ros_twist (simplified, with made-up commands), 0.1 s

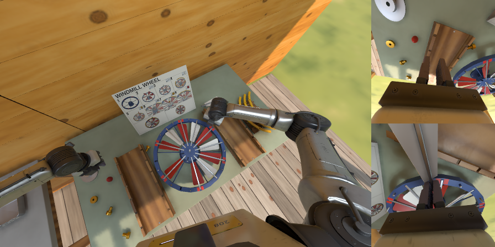R 443 -227 116, 1 -1 -100, -69 -72 0, 6. L 352 353 195, 0 -1 -100, 39 -92 1, 18. Base. Head -15 69. Camera 214 -14 801, 35 -9 -93, -26 -97 0

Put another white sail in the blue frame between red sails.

right_twist: {linear: {x: -0.103, y: 0.180, z: 0.157}, angular: {x: -0.06, y: -0.04, z: 2.06}}
right_gripper: {position: 0.000}
left_twist: {linear: {x: 0.000, y: 0.000, z: 0.000}, angular: {x: 0.00, y: 0.00, z: 0.00}}
left_gripper: {position: 0.018}
cmd_vel: {linear: {x: 0.000, y: 0.000}, angular: {z: 0.00}}
head: {pan: 0.00, tilt: 0.00}
